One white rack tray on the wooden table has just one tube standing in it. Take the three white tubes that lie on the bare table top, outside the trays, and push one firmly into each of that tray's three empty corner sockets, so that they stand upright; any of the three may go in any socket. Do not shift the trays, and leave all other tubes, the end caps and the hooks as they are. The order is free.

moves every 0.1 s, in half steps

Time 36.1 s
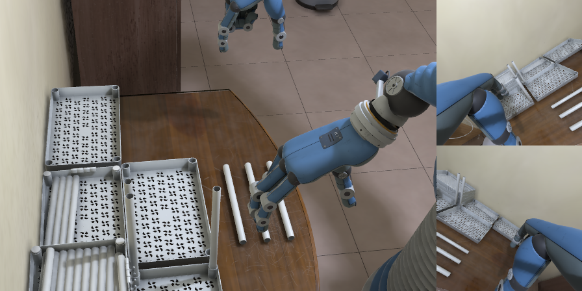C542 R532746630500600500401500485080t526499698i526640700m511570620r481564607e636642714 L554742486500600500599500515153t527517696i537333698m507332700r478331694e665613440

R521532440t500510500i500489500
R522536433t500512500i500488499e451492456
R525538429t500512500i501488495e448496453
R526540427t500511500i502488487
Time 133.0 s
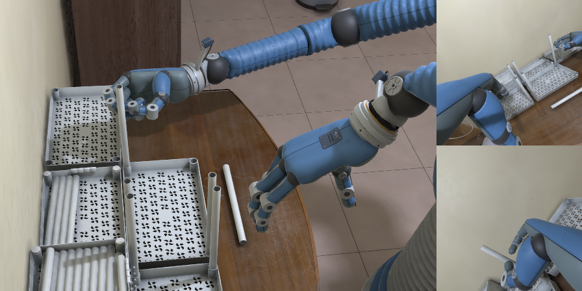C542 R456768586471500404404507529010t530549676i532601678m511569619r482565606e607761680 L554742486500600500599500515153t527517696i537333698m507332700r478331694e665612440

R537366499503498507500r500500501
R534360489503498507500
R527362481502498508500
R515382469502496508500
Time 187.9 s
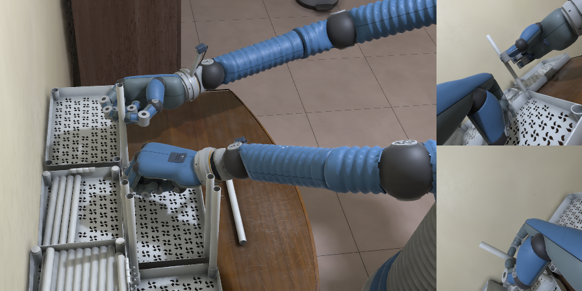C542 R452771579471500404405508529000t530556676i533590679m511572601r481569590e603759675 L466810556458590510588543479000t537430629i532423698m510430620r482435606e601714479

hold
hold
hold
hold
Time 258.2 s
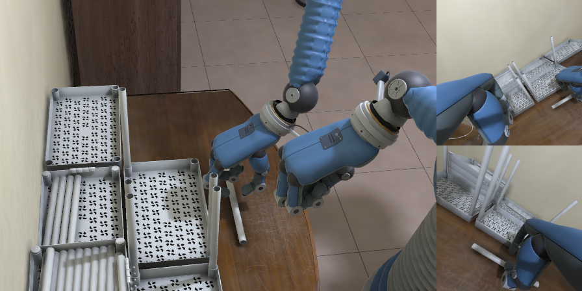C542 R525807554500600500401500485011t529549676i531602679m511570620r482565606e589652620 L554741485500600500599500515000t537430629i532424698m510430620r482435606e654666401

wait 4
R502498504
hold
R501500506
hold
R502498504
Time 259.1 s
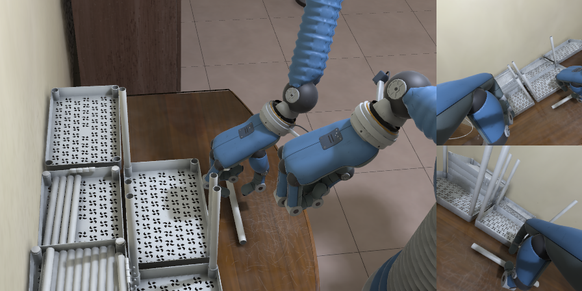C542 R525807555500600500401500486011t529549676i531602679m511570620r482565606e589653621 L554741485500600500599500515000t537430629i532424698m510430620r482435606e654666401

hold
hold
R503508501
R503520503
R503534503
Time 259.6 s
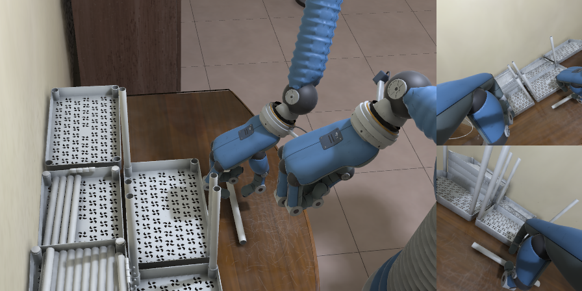C542 R525809555500600500401500485011t529549676i531602679m511570620r482565606e589654620 L554741485500600500599500515000t537430629i532424698m510430620r482435606e654666401

R502540504
R501536502
R503532503
R507524501
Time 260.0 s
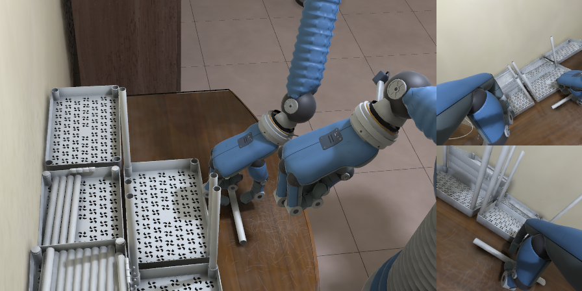C542 R525815555500600500401500485011t529549676i531602679m511570620r482565606e586659620 L554741485500600500599500515000t537430629i532424698m510430620r482435606e654666401

R512520503
R512518503
R512518503
hold
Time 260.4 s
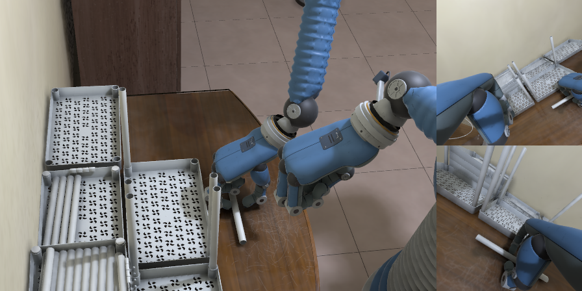C542 R526819555500600500401500485011t529549676i531602679m511570620r482565606e585662620 L554741485500600500599500515000t537430629i532424698m510430620r482435606e654666401

hold
hold
Rt500504500i500496500
Ri500495500
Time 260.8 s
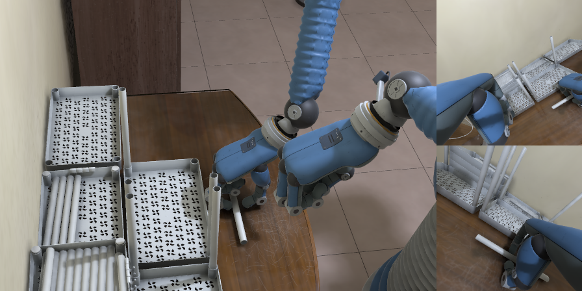C542 R526819555500600499401500486008t529551676i532599678m511570620r482565606e585662620 L554741485500600500599500515000t537430629i532424698m510430620r482435606e654666401

R503502503t500504500
Rt500503500i500496501
Ri500496501
Rt500503500i500496501
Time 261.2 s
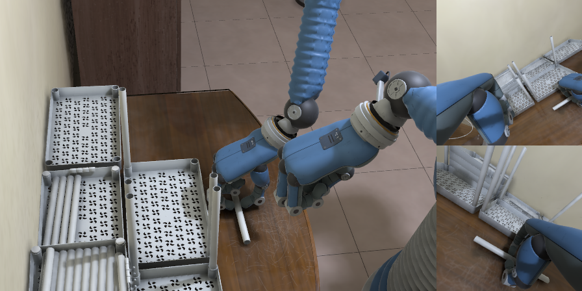C542 R526819555500600499401500486002t529554676i532594678m511570620r482565606e585663620 L554741485500600500599500515000t537430629i532424698m510430620r482435606e654666401

Rt500503499i501495500
Rt500501499i500498499
Rt501507496i501493496m500500496r500500496
Rt502513494i502487493m500499495r500500495
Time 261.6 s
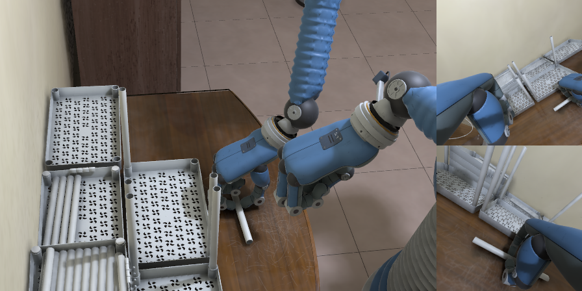C542 R526819555500600499401500486000t529556675i533592677m511570617r482565604e585663620 L554741485500600500599500515000t537430629i532424698m510430620r482435606e654666401

Rt502515493i503486493m500499495r500500495
Rt502515494i503486493m500500495r500500495
Rm500500495r500500495
Ri502486494m500500495r500501496
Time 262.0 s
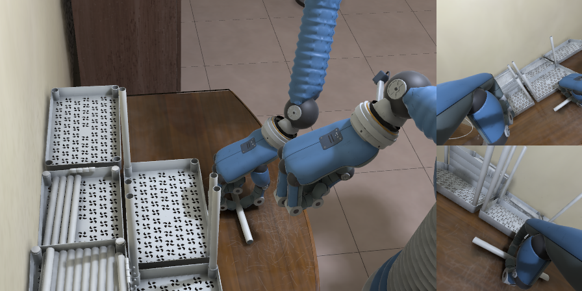C542 R527819555500600500401500486000t530557675i534591677m511569611r482565598e585663620 L554741485500600500599500515000t537430629i532424698m510430620r482435606e654666401

Rm500500495r500501496
Rm500500495r500501496
Rt502515494m500500495r500501496
R502494504
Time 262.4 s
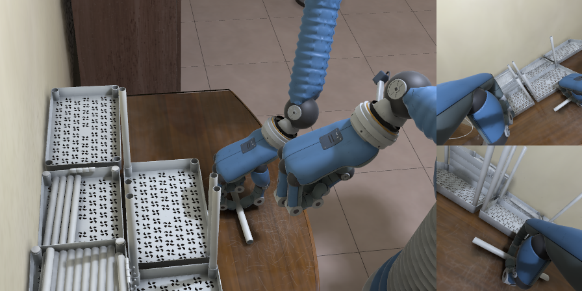C542 R527819555500600500401500486000t529557675i533591677m511569604r481567593e585663620 L554741485500600500599500515000t537430629i532424698m510430620r482435606e654666401

R502482504i503486493m500501497r500502497e501498502
R500462504495500498500
R495440504485504496500t503515494m500502498r500502498
R490422507474508492500
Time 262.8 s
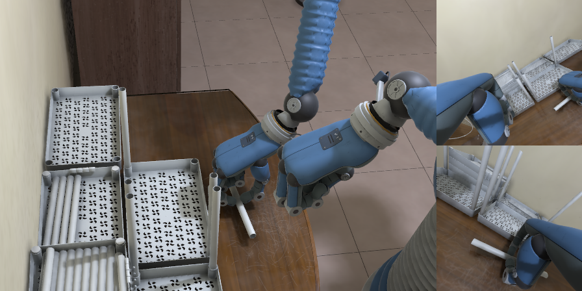C542 R526814555501600496401500486000t529557675i534591678m511571602r481569590e586660623 L554741485500600500599500515000t537430629i532424698m510430620r482435606e654666401

R485410511465510490500
R482406515458512486500
R480404518454512486500
R480406523453514484500e514496632
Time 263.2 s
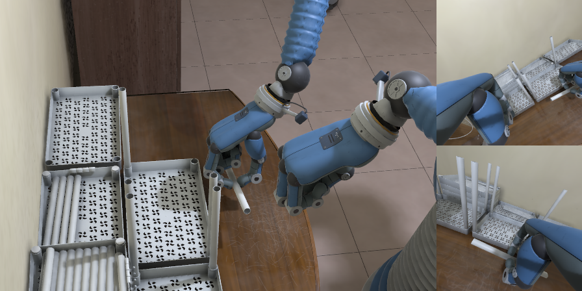C542 R524801555506597477400504492000t529557675i534591678m511572601r481569590e588654641 L554741485500600500599500515000t537430629i532424698m510430620r482435606e654666401

R476406524451514485500
R473408528451514485500
R471412533451514485500
R467414535452514487500
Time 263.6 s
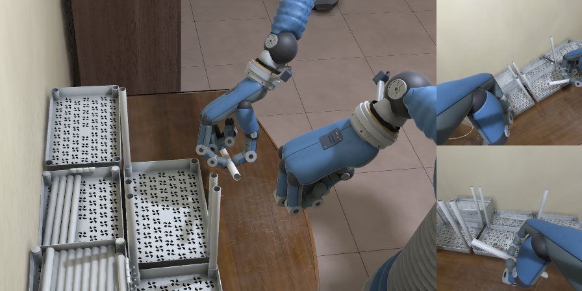C542 R520785558511586450401512498000t529557675i534591678m511572601r481569590e591655663 L554741485500600500599500515000t537430629i532424698m510430620r482435606e654666401

R463418539454514486500
R459424541454514486500
R454432543454514486500
R450442545452514487500
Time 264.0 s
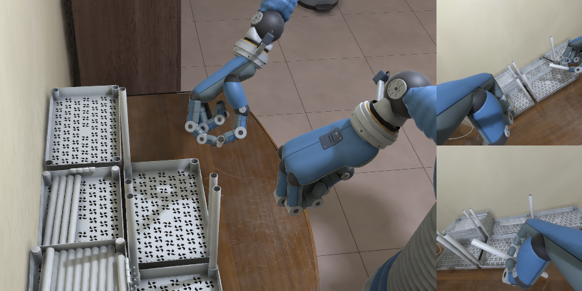C542 R514774562513572432402519501000t529557675i534591678m511572601r481569590e596657677 L554741485500600500599500515000t537430629i532424698m510430620r482435606e654666401

R446450546452514487500
R445460549452514487500
R444468550452514487500e494558529
R442480551454514486500e489568525
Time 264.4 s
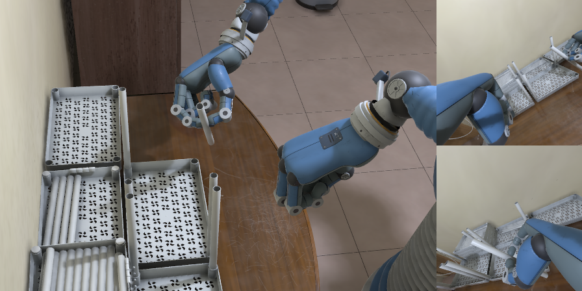C542 R504765570512548413404528502000t529557675i534591678m511572601r481569590e597663686 L554741485500600500599500515000t537430629i532424698m510430620r482435606e654666401

R443490553454516486500e486578522
R445500554454516486500e485592525
R451510556454516486500e487598524
R457520555455516488500e488604521
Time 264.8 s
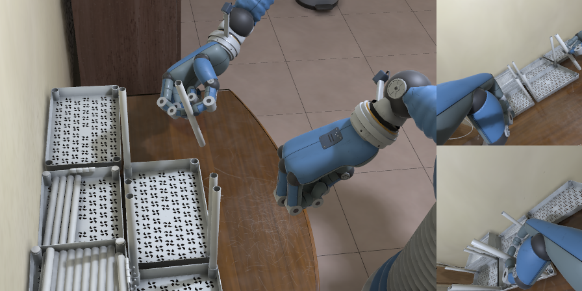C542 R494764577509524403407536500000t529557675i534591678m511572601r481569590e596675690 L554741485500600500599500515000t537430629i532424698m510430620r482435606e654666401

R462528552457516487500
R469538547462516489500
R475546536470512492500
R485550525480510494500t504515494
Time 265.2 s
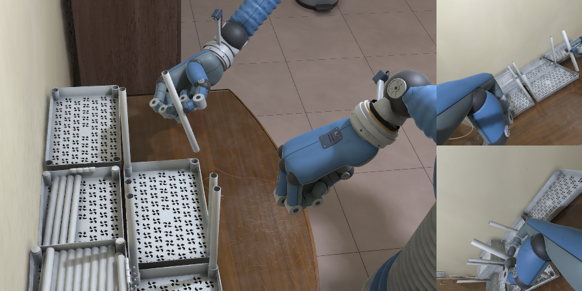C542 R489769584503503400409542498000t529557675i534591678m511572601r481569590e594689693 L554741485500600500599500515000t537430629i532424698m510430620r482435606e654666401

R492544512
R499530503
hold
hold
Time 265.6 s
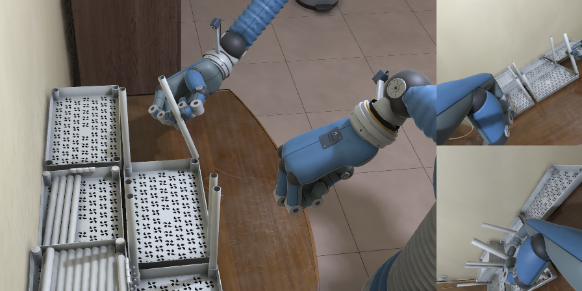C542 R488774586501500400410543499000t530557675i534591678m511572601r481569590e594696692 L554741485500600500599500515000t537430629i532424698m510430620r482435606e654666401

hold
hold
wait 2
R502496495
R504496494
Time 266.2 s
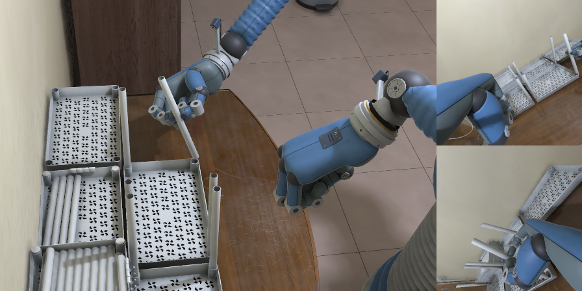C542 R488774585501500400410543499000t530557675i534591678m511572601r481569590e594696692 L554741485500600500599500515000t537430629i532424698m510430620r482435606e654666401

hold
R503496497
hold
hold
R500500500501500497500
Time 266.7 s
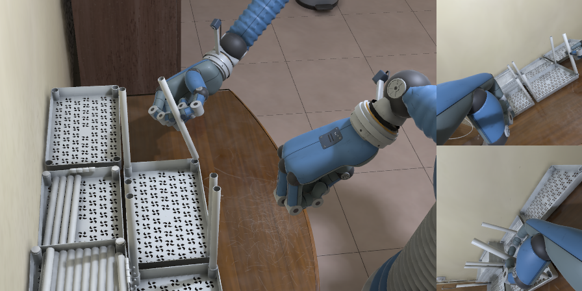C542 R488774585501500400410543499000t530557675i534591678m511572601r481569590e594696692 L554741485500600500599500515000t537430629i532424698m510430620r482435606e654666401

R497502503500500496500
R497504503
R499506503501500497500
R500510500
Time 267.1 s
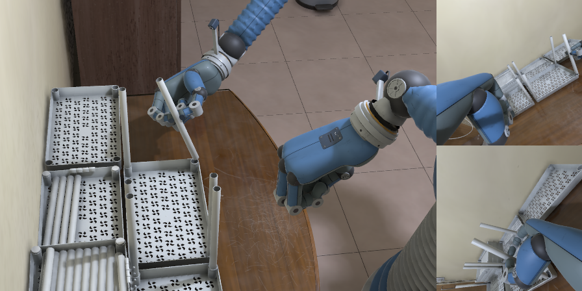C542 R487775585501500400411545499000t530557675i534591678m511572601r481569590e593696691 L554741485500600500599500515000t537430629i532424698m510430620r482435606e654666401

R502512499
R502512499
R502508499
R500504500
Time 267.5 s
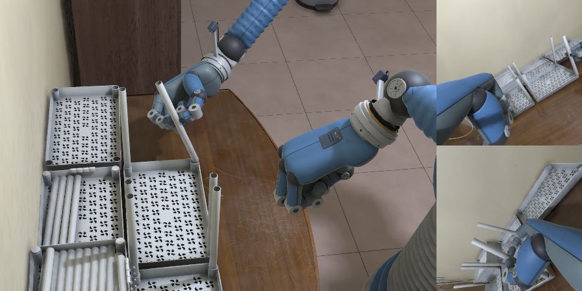C542 R487777585501501400411545499000t530557675i534591678m511572601r481569590e592697690 L554741485500600500599500515000t537430629i532424698m510430620r482435606e654666401

R499500498t505515494
R497500499
R497498499
R498498501501500502500
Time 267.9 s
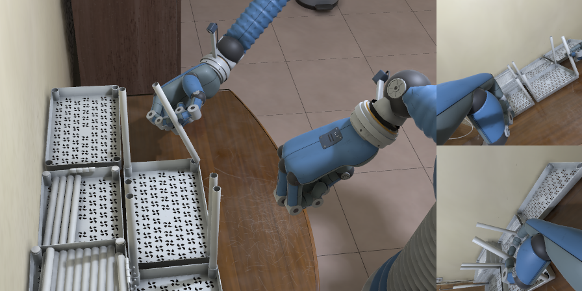C542 R486778585501500400411545499000t531557675i534591678m511572601r481569590e592698689 L554741485500600500599500515000t537430629i532424698m510430620r482435606e654666401

R504498500500500504500
R515496500500500513500
R529492500499500522500
R542490501500500533500
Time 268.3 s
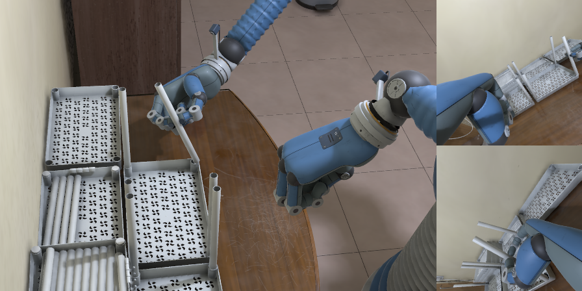C542 R487778585501501400409542499000t531557675i534591678m511572601r481569590e593700691 L554741485500600500599500515000t537430629i532424698m510430620r482435606e654666401

R551490501500500538500
R554494502499500540500
R551496501498500538500
R540500501498500529500
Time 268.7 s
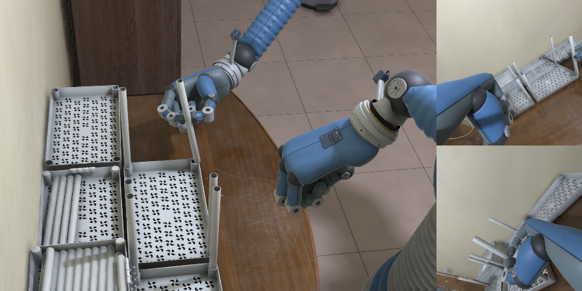C542 R495776585501501400402520499000t531557675i534591678m511572601r481569590e598707699 L554741485500600500599500515000t537430629i532424698m510430620r482435606e654666401

R529502500
R517504499499500507500
hold
hold
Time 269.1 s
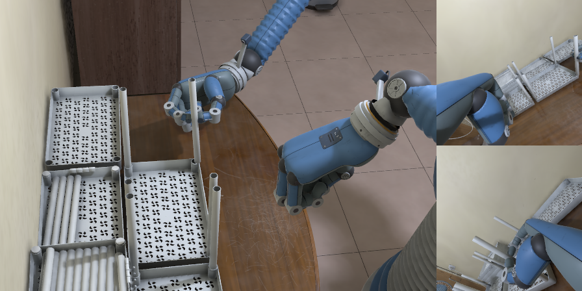C542 R498776585500501400401512500000t532557675i534591678m511572601r481569590e600711701 L554741485500600500599500515000t537430629i532424698m510430620r482435606e654666401

hold
hold
R502498499
R500490500500500496500
R488488499499500487500
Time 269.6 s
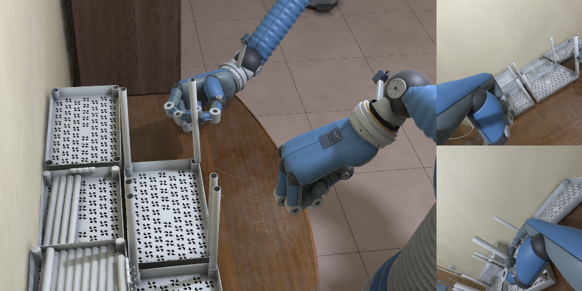C542 R498776585500501400401512500000t531557675i534591678m511572601r481569590e600710701 L554741485500600500599500515000t537430629i532424698m510430620r482435606e654666401

R478486499499500478500
R463486497499498470500
R457488498501498464500
R458492499501500464500
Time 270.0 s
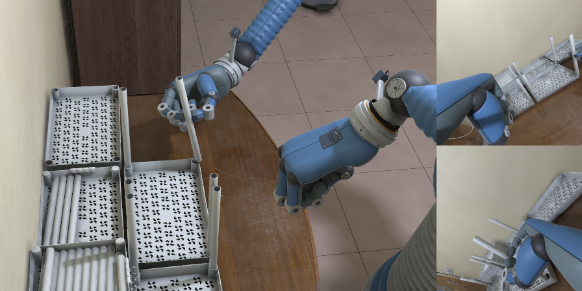C542 R493775585501500400403526499000t531557675i534591678m511572601r481569590e597705698 L554741485500600500599500515000t537430629i532424698m510430620r482435606e654666401

R462494500504500470500
R474498501503502477500
R483500501502500486500
hold
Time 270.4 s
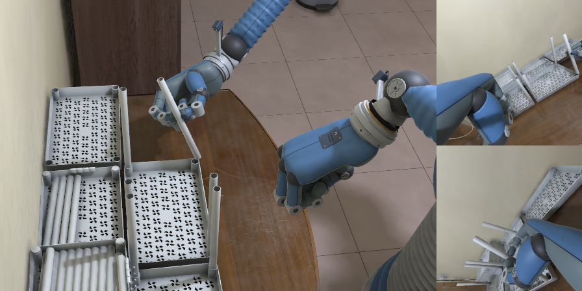C542 R488775585501500400409540499000t531557675i534591678m511572601r481569590e594698693 L554741485500600500599500515000t537430629i532424698m510430620r482435606e654666401

hold
hold
Rt502514494i502485492
hold
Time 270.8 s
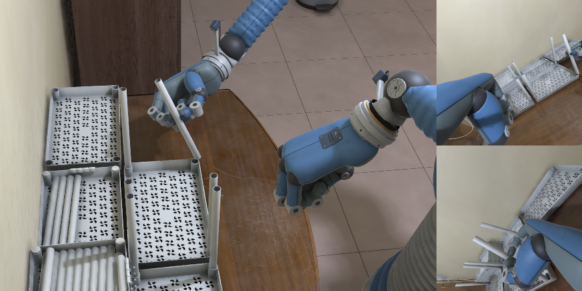C542 R487775585502500400409541499000t531557675i533591678m511572601r481569590e593698692 L554741485500600500599500515000t537430629i532424698m510430620r482435606e654666401

hold
R502496499
hold
R502494499500500504500
R502494499501500506500
R502496499
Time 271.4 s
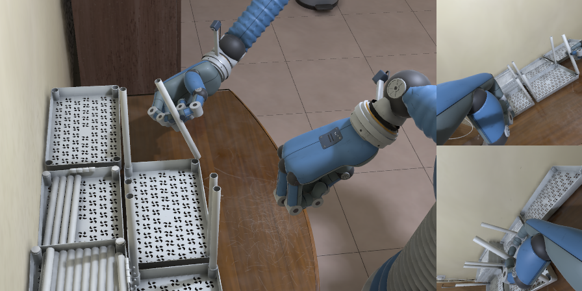C542 R487775585502501400408540499000t531557675i533591678m511572601r481569590e594699692 L554741485500600500599500515000t537430629i532424698m510430620r482435606e654666401

R502502499
R504506498
R503512497
R502510499
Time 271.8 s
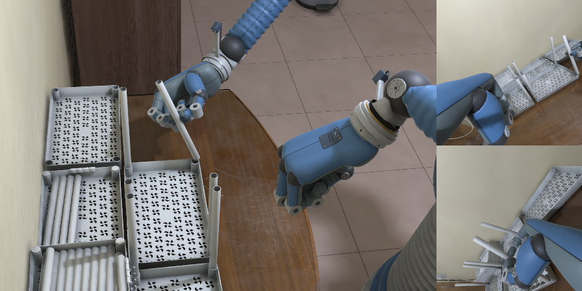C542 R487776585502501400408539499000t531557675i533591678m511572601r481569590e593700692 L554741485500600500599500515000t537430629i532424698m510430620r482435606e654666401

R502508499
R500504500
R498502501
R496500500
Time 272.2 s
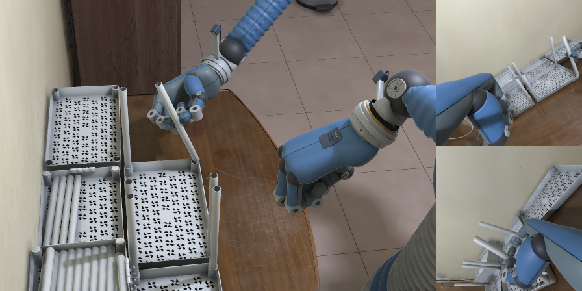C542 R487778585502501400408539499000t531557675i533591678m511572601r481569590e593701691 L554741485500600500599500515000t537430629i532424698m510430620r482435606e654666401

R496498500501500502500
R499498498500500504500
R505496498501500506500
R517494499500502513500
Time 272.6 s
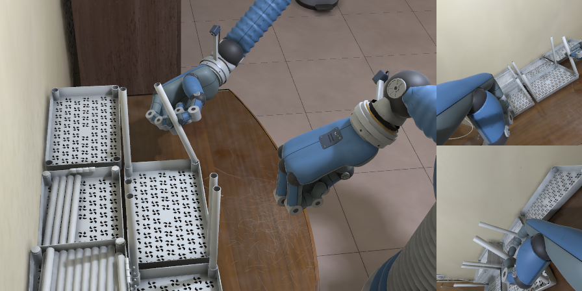C542 R486778585502501400407537499000t531557675i533591678m511572601r481569590e593702691 L554741485500600500599500515000t537430629i532424698m510430620r482435606e654666401

R529492500499502522500e508528512
R542492501499502531500e518538525
R549492502500500538500e518550525
R553492500499500540500
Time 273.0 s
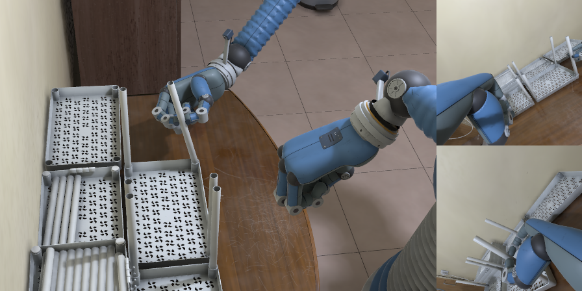C542 R490778585501501400404526500000t531557675i533591678m511572601r481569590e596706696 L554741485500600500599500515000t537430629i532424698m510430620r482435606e654666401

R549494502498500538500
R538496502498500529500
R526498499498498519500
R515498500
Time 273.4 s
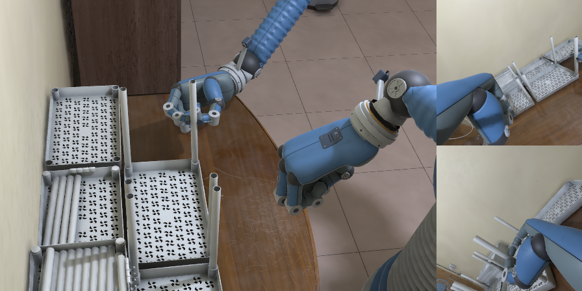C542 R497777586500501400400506500000t531557675i533591678m511572601r481569590e600713700 L554741485500600500599500515000t537430629i532424698m510430620r482435606e654666401

hold
hold
R502496499
hold
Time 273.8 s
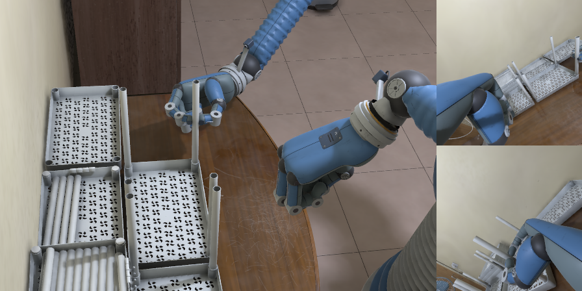C542 R498777585501501400400504499000t531557675i533591678m511572601r481569590e600713700 L554741485500600500599500515000t537430629i532424698m510430620r482435606e654666401

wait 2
R504498500
R504500500
R504502500
hold
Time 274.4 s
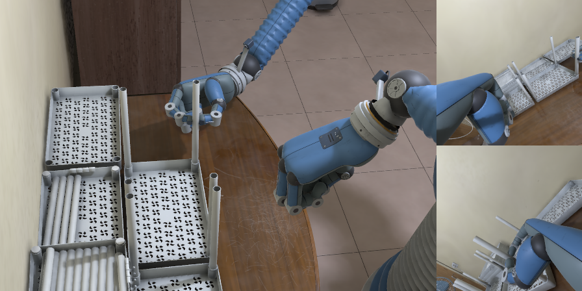C542 R498778586501501400400504499000t531557675i533591678m511572601r481569590e600713700 L554741485500600500599500515000t537430629i532424698m510430620r482435606e654666401

R502502499
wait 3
R502500499t501507497i502492496
R502498499t499500500i500499500
R502496499t500499500i500501500
R502494499t500498500i499503500
R502492499t500497500i499504500
